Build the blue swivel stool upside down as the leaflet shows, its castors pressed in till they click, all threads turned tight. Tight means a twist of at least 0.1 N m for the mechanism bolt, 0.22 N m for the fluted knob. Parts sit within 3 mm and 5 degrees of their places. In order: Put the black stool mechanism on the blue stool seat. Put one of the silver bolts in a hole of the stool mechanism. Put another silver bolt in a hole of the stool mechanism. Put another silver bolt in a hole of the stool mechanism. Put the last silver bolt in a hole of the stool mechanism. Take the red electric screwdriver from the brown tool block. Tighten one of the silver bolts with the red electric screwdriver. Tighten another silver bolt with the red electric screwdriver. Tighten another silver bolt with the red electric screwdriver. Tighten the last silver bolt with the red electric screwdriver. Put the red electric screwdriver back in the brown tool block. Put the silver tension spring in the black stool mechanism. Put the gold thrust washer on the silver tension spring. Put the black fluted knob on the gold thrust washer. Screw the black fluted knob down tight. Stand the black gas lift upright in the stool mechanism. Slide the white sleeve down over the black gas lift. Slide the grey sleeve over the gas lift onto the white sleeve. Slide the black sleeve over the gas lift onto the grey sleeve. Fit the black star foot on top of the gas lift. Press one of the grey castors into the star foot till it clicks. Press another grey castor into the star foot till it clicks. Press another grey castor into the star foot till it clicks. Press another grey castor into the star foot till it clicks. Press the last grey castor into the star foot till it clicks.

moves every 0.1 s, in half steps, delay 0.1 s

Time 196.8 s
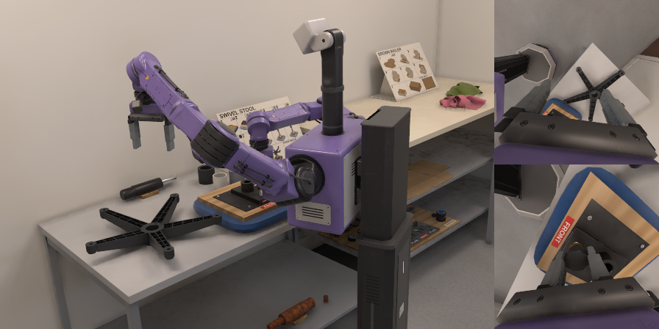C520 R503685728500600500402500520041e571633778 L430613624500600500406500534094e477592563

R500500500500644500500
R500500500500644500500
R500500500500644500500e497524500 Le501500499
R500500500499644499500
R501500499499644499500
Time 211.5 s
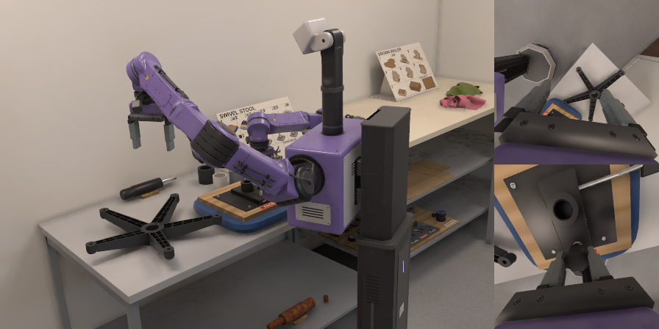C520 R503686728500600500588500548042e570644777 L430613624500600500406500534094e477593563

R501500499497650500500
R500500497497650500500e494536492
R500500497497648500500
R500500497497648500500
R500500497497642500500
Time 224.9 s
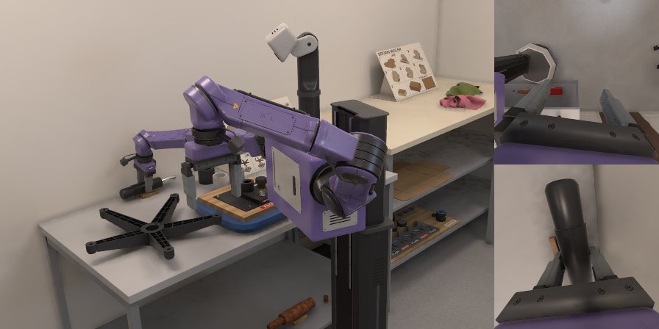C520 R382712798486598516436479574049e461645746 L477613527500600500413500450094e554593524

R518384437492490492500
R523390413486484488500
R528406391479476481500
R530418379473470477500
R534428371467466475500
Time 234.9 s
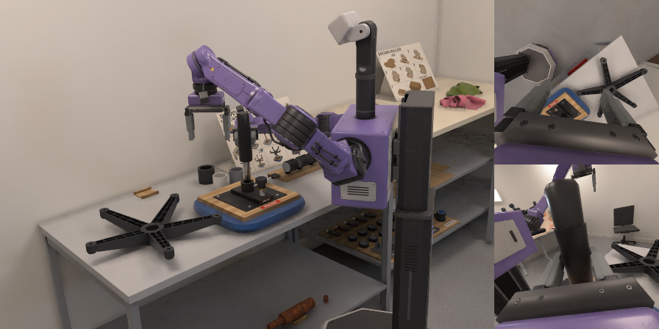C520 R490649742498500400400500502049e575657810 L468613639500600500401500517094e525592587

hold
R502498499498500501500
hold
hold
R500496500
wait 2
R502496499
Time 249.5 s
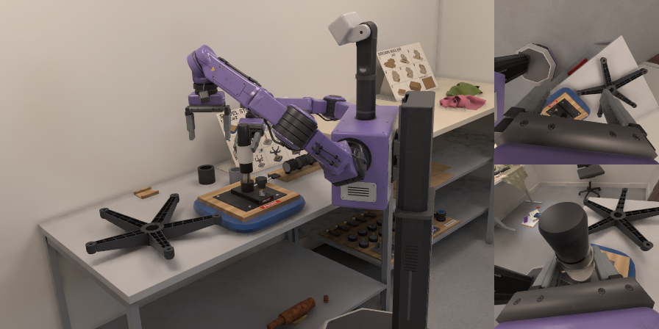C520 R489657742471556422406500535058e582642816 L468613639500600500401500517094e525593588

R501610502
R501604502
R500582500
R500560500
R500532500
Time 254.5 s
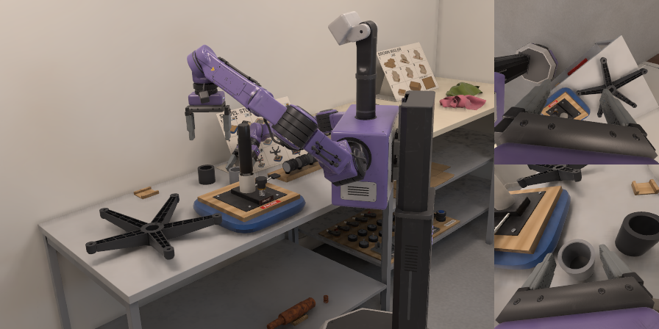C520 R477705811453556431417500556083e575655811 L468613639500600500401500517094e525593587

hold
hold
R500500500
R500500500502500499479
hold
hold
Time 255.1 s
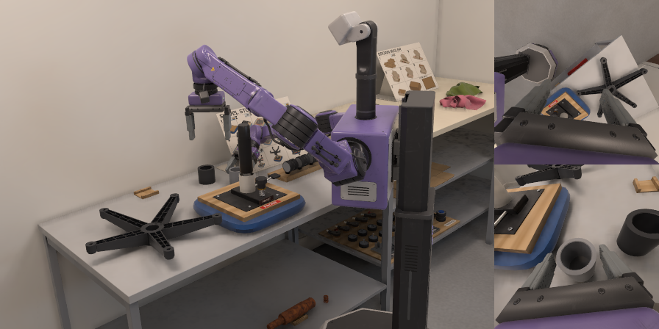C520 R477706811453556432417500556083e575656810 L468613639500600500401500517094e525593587

hold
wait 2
R500480500
R500456500
R500420497
R502394493500498500500
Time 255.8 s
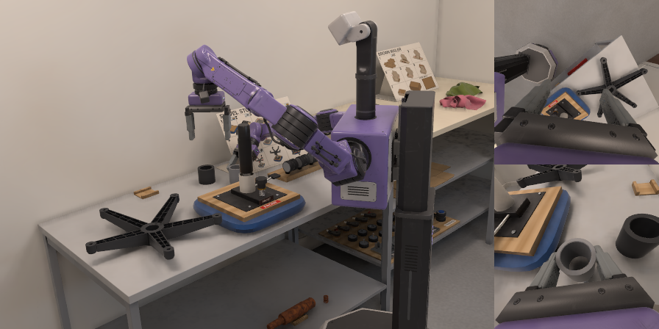C520 R477702811453556432417500556065e576654811 L468613639500600500401500517094e525593587

R503374488500496500500
R504368482500492500500
R506368475500492500500
R507368467500490500500
R508370461500490500500e508462504
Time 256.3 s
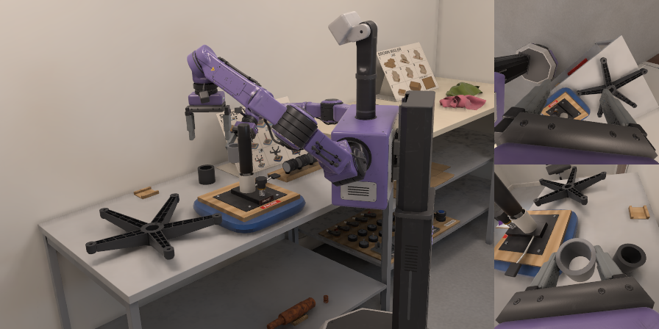C520 R477679808456557431416500554065e580645814 L468613639500600500401500517094e525593587

R509372453500490500500e500466503
R510376447500490500500
R510380441500490500500
R513384435500490500500
R512388427500490500500
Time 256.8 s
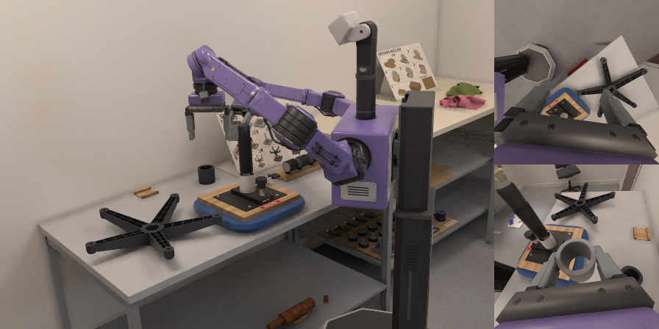C520 R480649797461557428412500547065e580637815 L468613639500600500401500517094e525593587

R513392419500490500500
R514396413500490500500
R516402407498492501500
R518408403498492501500
R519418394498492501500
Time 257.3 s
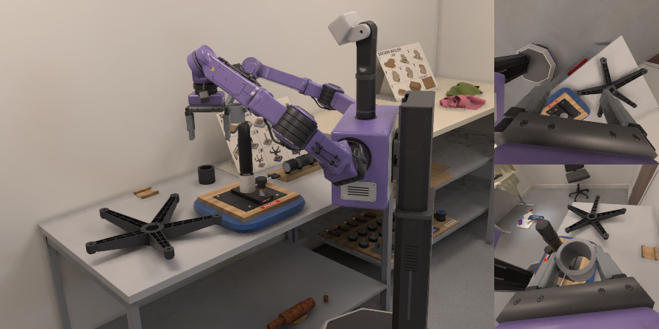C520 R483627779466557425409500541065e579629814 L468613639500600500401500517094e525593588

R520426388499490498500
R521438383500490500500
R520454378500490500500
R519480381
R520506391497494500500
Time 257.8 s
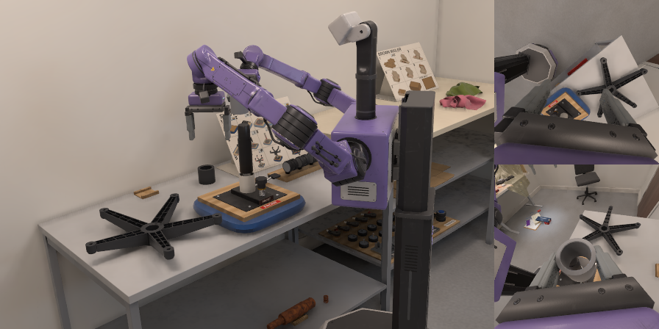C520 R486614757471557424407500536065e575624812 L468613639500600500401500517094e525593588

R516530422
R509542453
R503534480500500500500
R501520494
hold
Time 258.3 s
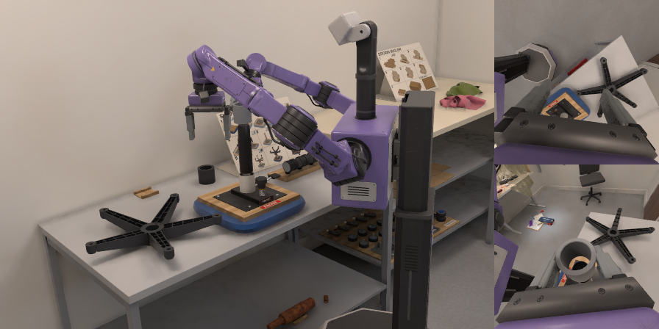C520 R489619741472557423406500534065e574626811 L468613639500600500401500517094e525593588

hold
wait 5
R501502502
R501504504
R501512504
R501520502
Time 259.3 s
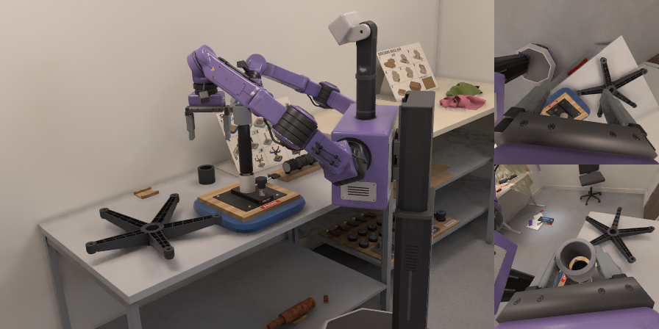C520 R489620742472557423406500534065e574627812 L468613639500600500401500517094e525593587

R500532500
R500546500
R500570500
R501594502
R501610502e520550513
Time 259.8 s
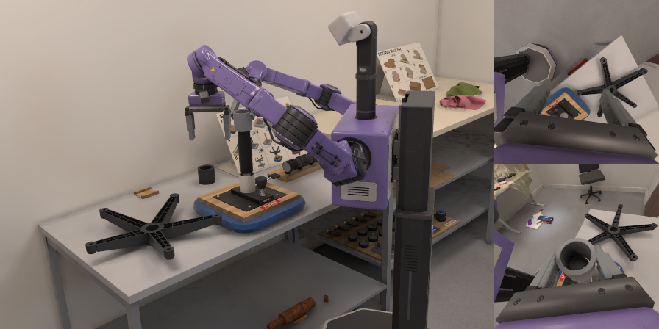C520 R489626742472557423406500534065e576630813 L468613639500600500401500517094e525593587

R501616502
R502616499502500499496
R502616499
R502614499
R501608502
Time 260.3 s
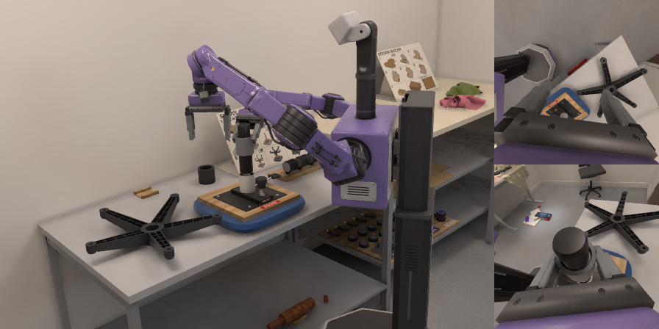C520 R489649742472557423406500534065e580640815 L468613639500600500401500517094e525592587

R501586502
R501562502
R502532499
R500514500500500500500
hold
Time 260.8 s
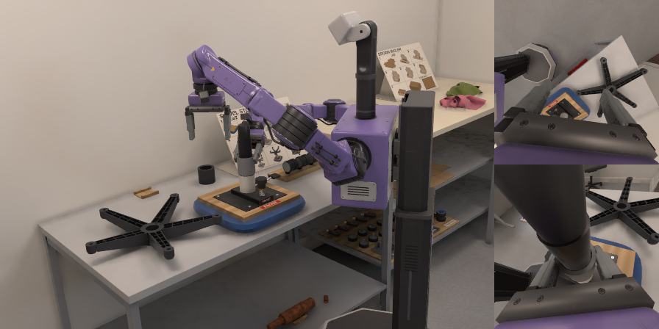C520 R489669742473557423406500534064e582645815 L468613639500600500401500517094e525592587

R500500500
hold
R500500500500500500516
hold
hold
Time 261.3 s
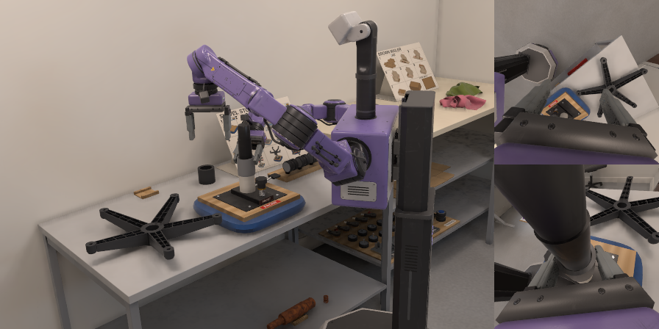C520 R489669742473557423406500534080e582645815 L468613639500600500401500517094e525592587

hold
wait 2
R507486515
R513474533
R521458557
R521452570
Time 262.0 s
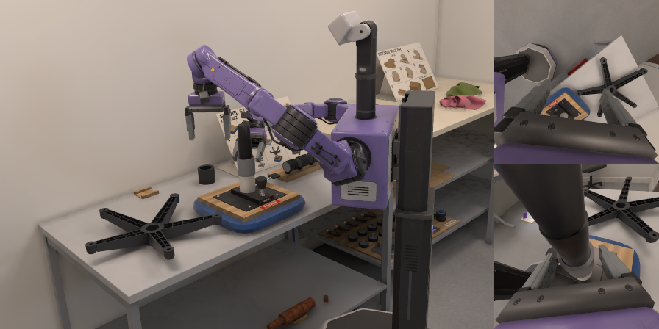C520 R490668744473557423406500534080e584645816 L468613639500600500401500517094e525592587

R507466578500504500500
R484490583502510499500
R457520594505530496500
R436538607508548497500
R425548616509564498500
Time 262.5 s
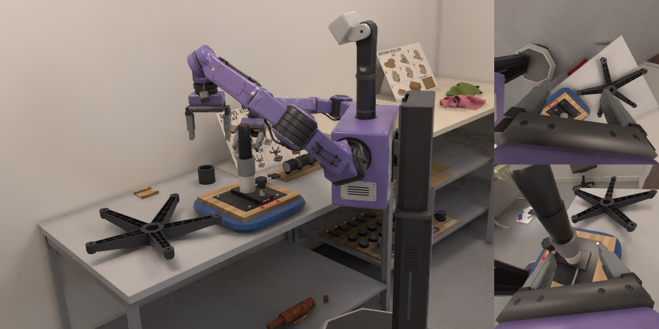C520 R488664763466559427410501543080e589642817 L468613639500600500401500517094e525592587

R421552620507572499509
R419556618506576501500
R418556619504576505500
R419558618501576507500e498522497
R421558620499576511500
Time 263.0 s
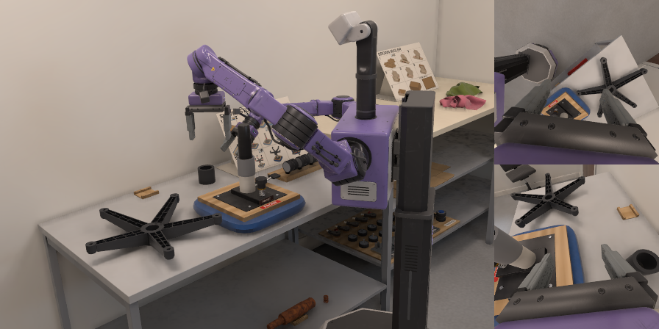C520 R471675788435561455443498582089e591643818 L468613639500600500401500517094e525592587

R421560617497576515500
R424558617495574519500
R426560610493568521500
R431562604493560521500
R444560581495542516500
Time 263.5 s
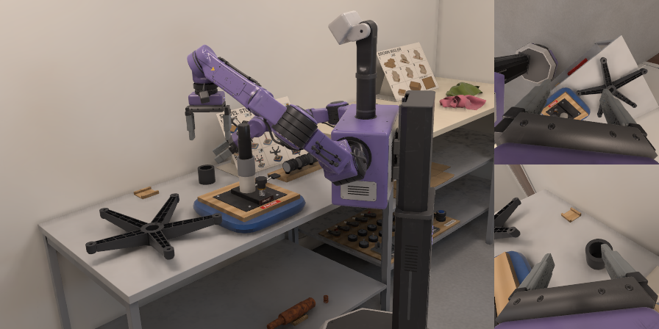C520 R455687813415552494492499600089e586648816 L468613639500600500401500517094e525592587

R461552558499526511500
R479534532499512506500
hold
hold
R498502501
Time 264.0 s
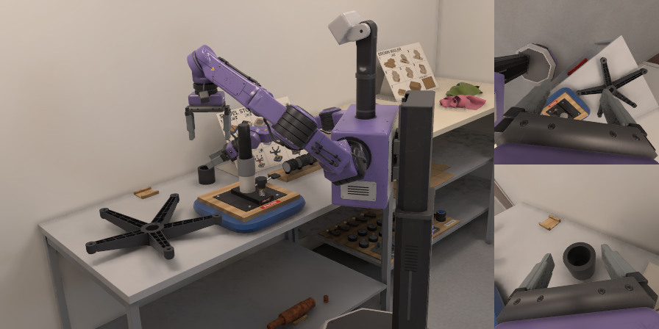C520 R449696822412547506507500600089e579653813 L468613639500600500401500517094e525592587

hold
hold
hold
hold
R493512501
R486528501
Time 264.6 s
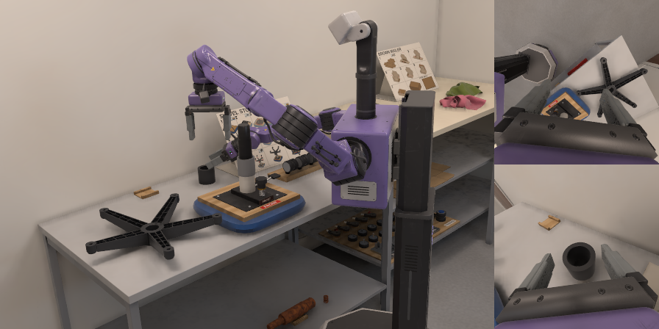C520 R448696822412547507508500600089e579654812 L468613639500600500401500517094e525592587

R477548503
R472556504
R472554504
R477546503
R485530504
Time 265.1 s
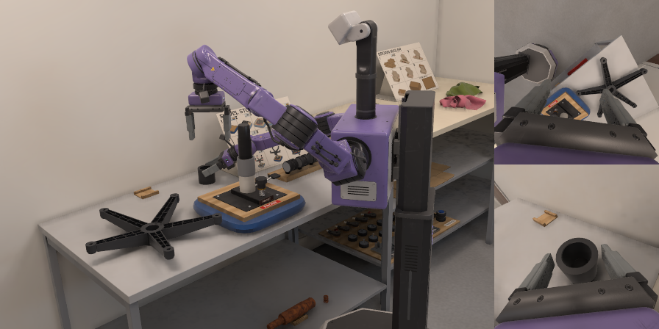C520 R443706823412547506507500600089e573657809 L468613639500600500401500517094e525592587

R492516503
hold
hold
hold
R500500500500500500480
hold
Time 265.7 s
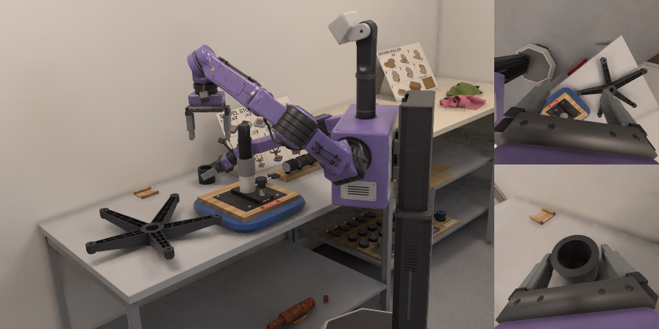C520 R442709823412547507507500600089e570658806 L468613639500600500401500517094e525592587

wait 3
R500500500500500500495
hold
hold
R499480498
R497458492
R487426477502496499500
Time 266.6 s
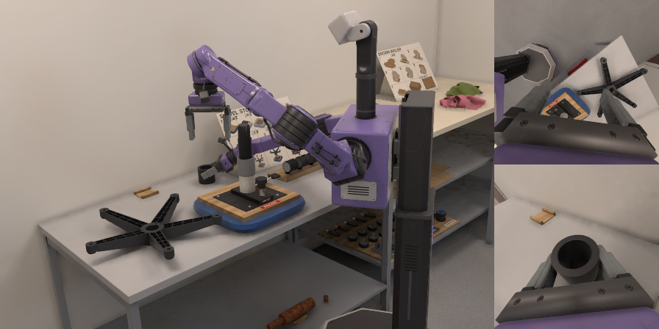C520 R442708823412547506507500600073e570658806 L468613639500600500401500517094e525592587

R477406457500492497500e493466508
R467396434501484494500e483464501
R462398421501476494500
R462402408502468493500
R465404406501464492500
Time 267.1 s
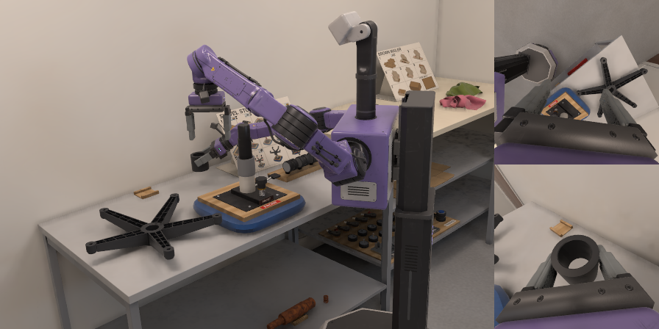C520 R436688812413549498498499600073e568651808 L468613639500600500401500517094e525593587

R470406399501462492500
R476406400501462492500
R483406397501462494500
R489404397501460494500
R498404396500460497500
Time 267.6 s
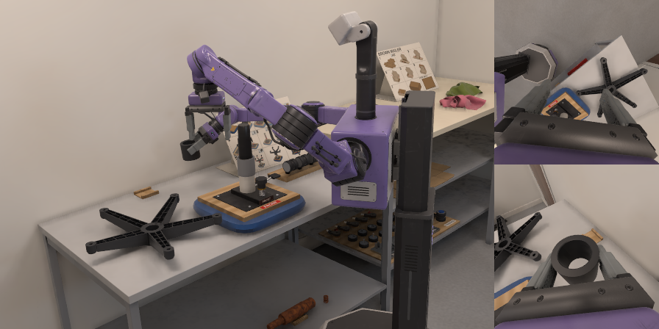C520 R430668791420554476470499596073e559643803 L468613639500600500401500517094e525593587

R505404398500460497500
R516404399499460498500
R525404402499460498500
R539404404497460500500
R550406408497460500500
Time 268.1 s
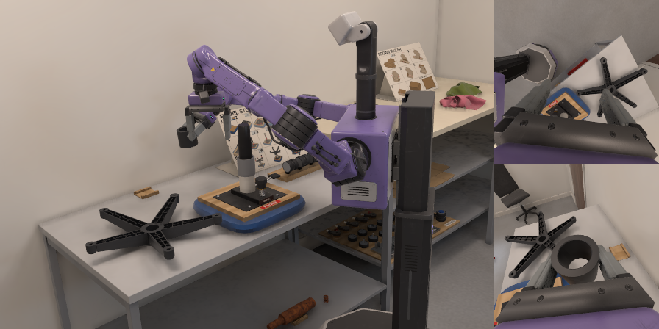C520 R433648769431556454444500583073e553635798 L468613639500600500401500517094e525593587

R564408413497460500500
R573410418496460501500
R587416426496460501500
R597420433494460502500
R608428444495462504500
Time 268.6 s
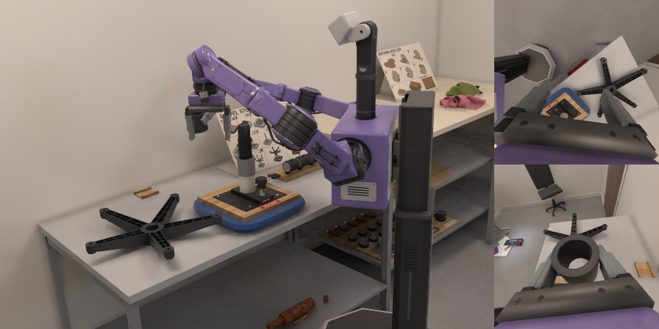C520 R445631753445554436424501566073e554628798 L468613639500600500401500517094e525593587

R616436451494462505500
R625448459492464503500
R630462468492464503500
R631480480492472503500
R624500487494478502500
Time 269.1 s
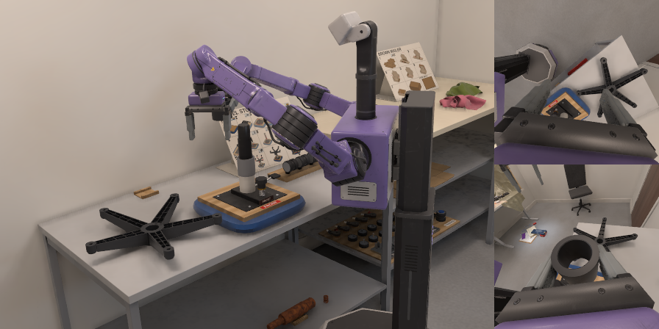C520 R473617742465549420409500541073e563627806 L468613639500600500401500517094e525593587

R596522494
R563536497499492498500
R530532500
R511520501500498500500
R501508502
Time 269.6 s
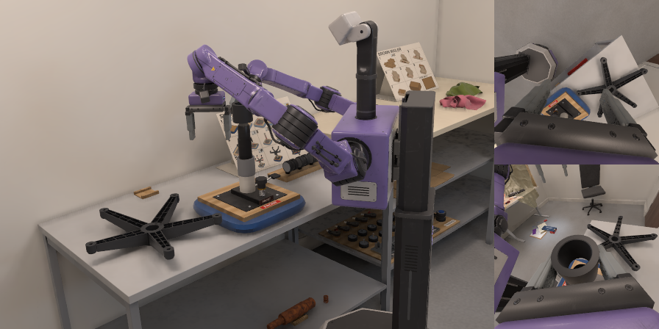C520 R489621740471547417406501533073e575632813 L468613639500600500401500517094e525593587

hold
hold
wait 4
R500502500
R500504500502500499500
R500510500
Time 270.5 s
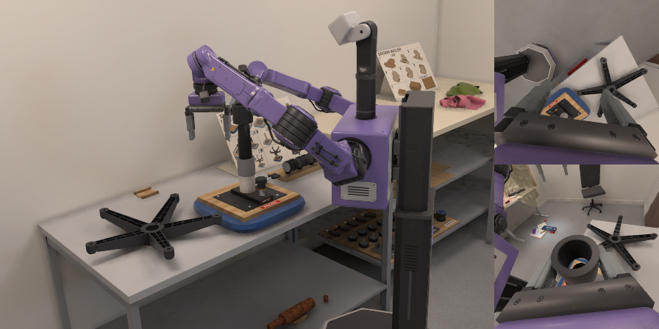C520 R489622741471547417406500533073e576632813 L468613639500600500401500517094e525593587

R502516499
R502526499
R501536502
R501556502
R501578502
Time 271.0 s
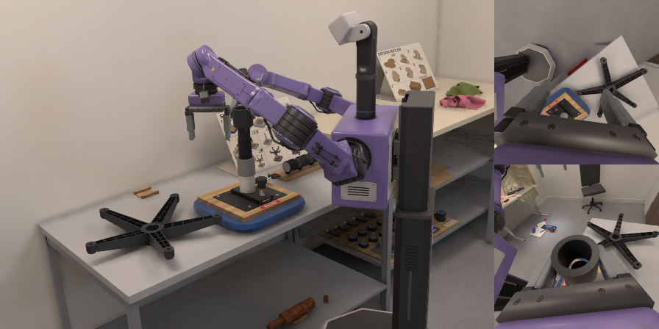C520 R489626740471548417406501533073e577633814 L468613639500600500401500517094e525593587

R500596500
R500602500
R501600502
R503594500
R503576500
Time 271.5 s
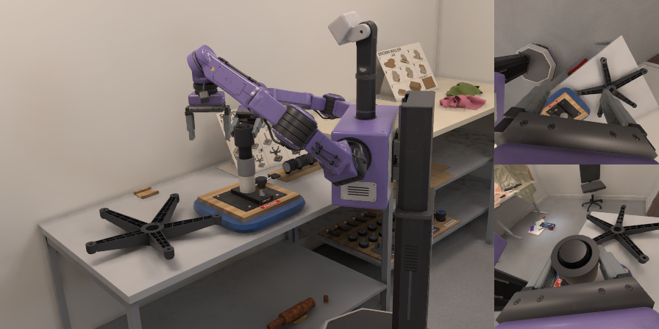C520 R489642741471548417406500533073e581640815 L468613639500600500401500517094e525593587

R500552500
R500528500
hold
hold
hold
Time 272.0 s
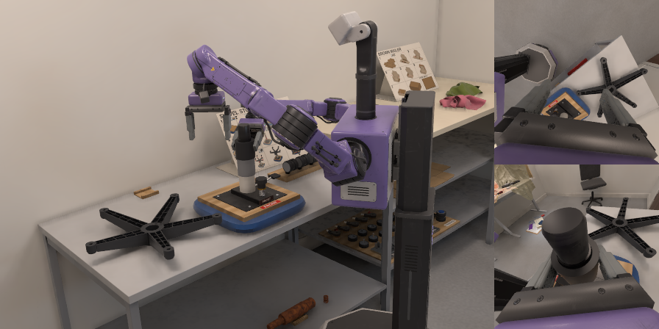C520 R489655741471548417406500533073e583644816 L468613639500600500401500517094e525593587

R502502499500500500515
hold
R500500500
R500498500
hold
hold
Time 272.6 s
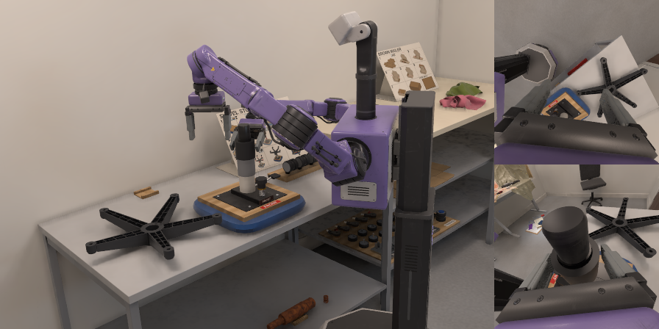C520 R489656741471548417406500533088e583644816 L468613639500600500401500517094e525593587

hold
R506490518 L493514511500502500470
R514478537 L483532521500504503500
R522462564 L468560540499512506500
R528454582 L455580553499522511500
R539448596 L446594562496534518500
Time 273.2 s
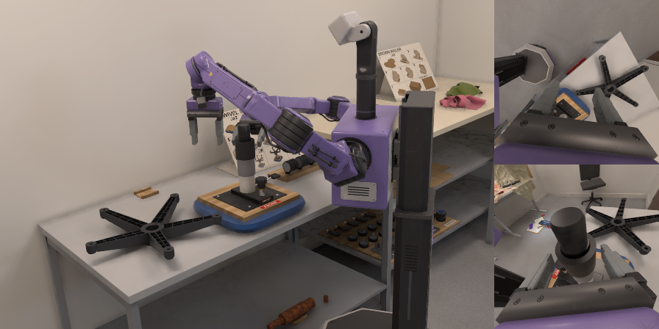C520 R492652747471548417406500533088e586643817 L465619643498600500402498521064e522594588

R549450606 L442600565494544522500
R566464605 L442600565492552526500
R582480603 L440600566491554527500e451552518
R598504591 L440600566491554527500e452552522
R607524576 L440600566488554527500e456550524
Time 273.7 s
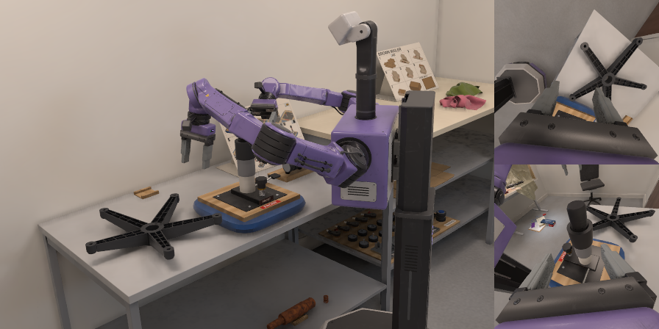C520 R502644767470548417406500534088e600638819 L454638655484599498414487549064e512604591

R612544560 L442600565485554527500e458546530
R615558548 L442600565482552526500
R615570535 L442602565481552527500
R615578525 L442602565478552527500
R612584514e599470459 L442602565476550528500
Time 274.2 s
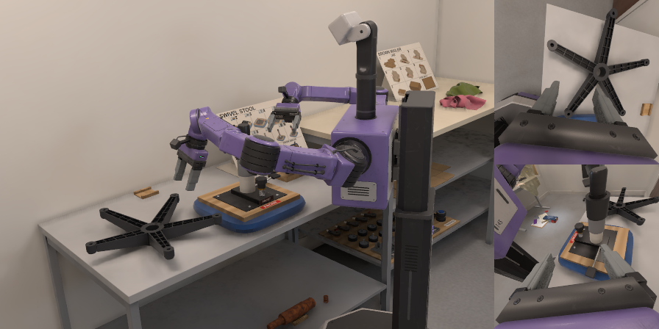C520 R528654781470548417406500534088e625635816 L440662670463593496445481581064e502613599

R606584506e590466456 L442600565475550527500
R588574503e565468463 L443600564472548526500
R567558499 L444602561471546525500
R539536498 L445604560474540522500e471552568
L448602558477532520500e475556570
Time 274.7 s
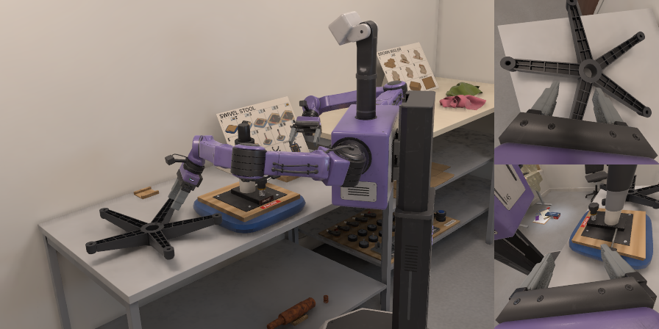C520 R546668782470547417406500534088e643629808 L429681683447585495476491597064e495622611

L460586546485522514500
L473568534
L485540517
hold
hold
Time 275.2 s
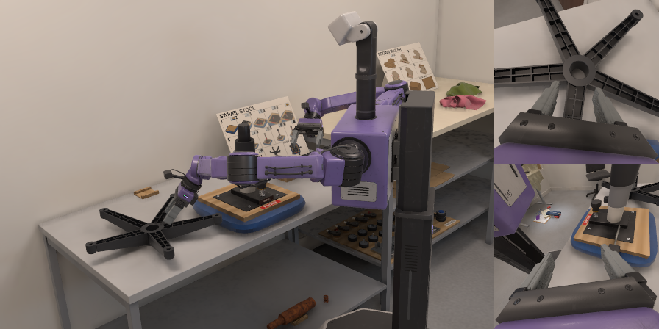C520 R548670782471548417406500533088e644628807 L421699692439579495492500600064e491631623

hold
L500500500
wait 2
L500514500
L500532500
L501552502498500501500
L501562502e497532512
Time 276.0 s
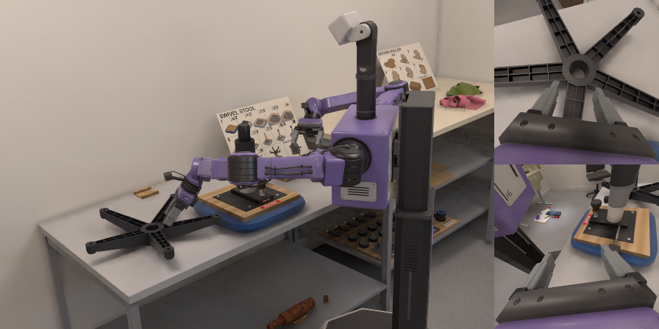C520 R548670782471548417406500533088e644628807 L421701692439579495492499600064e491632623

L504562502
L502554499
L502534499
L500518500500502500500
hold
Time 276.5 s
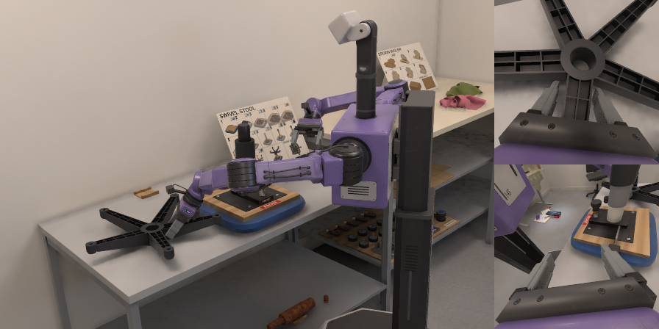C520 R548670782471548417406500533088e644628807 L421713692438579495492500600064e491637626

hold
hold
L500500500500500500460
L500500500500500500460
L500500500500500500460
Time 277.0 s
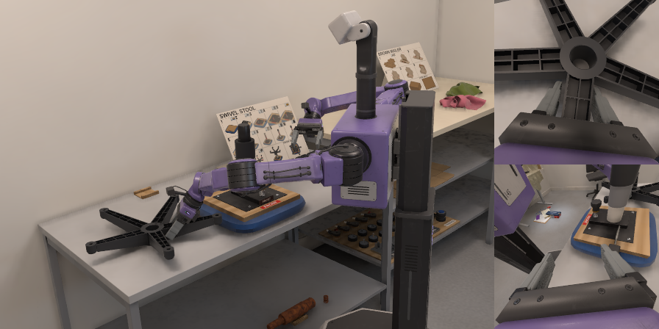C520 R548670782471548417406500533088e644628807 L421713692438579495493500600045e491638626

L500500500500500500490
L500498500500500500490
L500498500500500500490
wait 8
L500478500
L500454500
L501416502500502500500e503464480
L506386505499506506500e505452474
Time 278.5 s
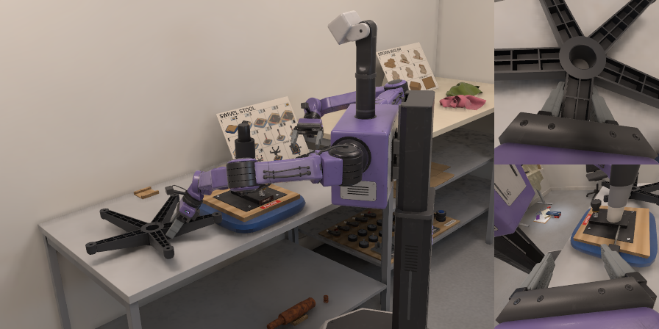C520 R548671782471548417406500533088e644628807 L421712692441580495493500600045e491636626

L515362509500512503500e507446469
L520356513500518503500e510444464
L525356516498524501500
L533362520498528501500
L541364524498530501500
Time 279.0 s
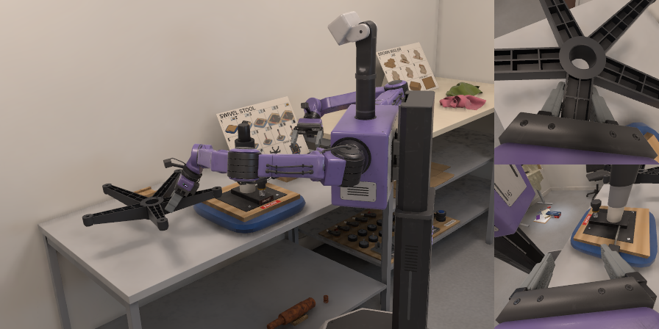C520 R548670782471548417406500533088e644628807 L424687694442582501502501600045e492626619

L549366528501530502500e516454475
L556370530502530503500
L563374532502530503500
L568378536502530503500
L576382540501530504500e515460493
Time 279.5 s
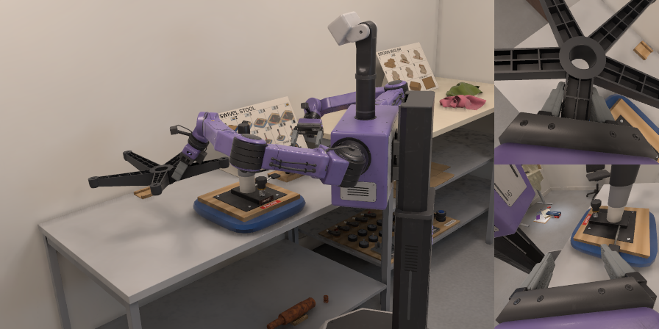C520 R548671782471548417406500533088e644629807 L434660700446583514525500597045e496616614

L581388543501530504500
L588394546502530506500
L592402547504530505500
L599406550505530506500
L603412552505530506500e514468512
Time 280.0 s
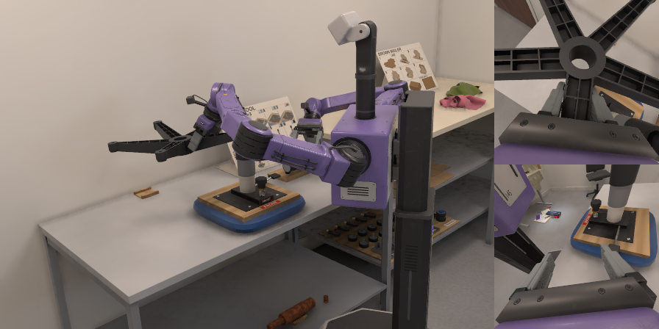C520 R548671782471548417406500533088e644628807 L451639709451583525546500589045e499607614

L607418554505530506500
L611428556505530506500
L614436556506530508500
L618450558506530508500
L621462558506528508500e510474530
